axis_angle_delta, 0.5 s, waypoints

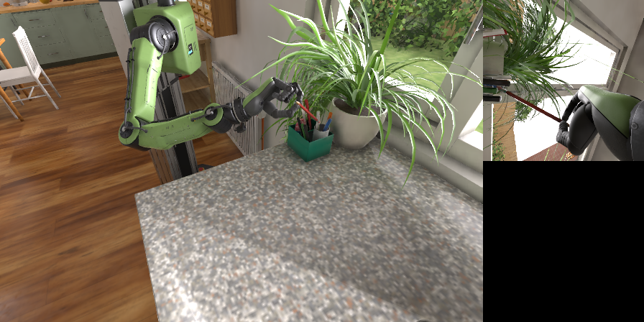R 627 -369 238, 97 -23 -5, 20 68 71, 0, tips 18 38 107, 19 54 108, 7 45 63, -11 43 56. Camera 682 -922 533, -28 70 -66, 94 33 -5

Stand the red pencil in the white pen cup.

position: -0.2 0.3 -0.5; rotation: -0.22 0.71 -0.66 1.7; gripper: 0.1; thumb: 0.2 1.3 -0.7; index: 0.3 -1.4 -1.0; ring: 0.0 0.0 0.0
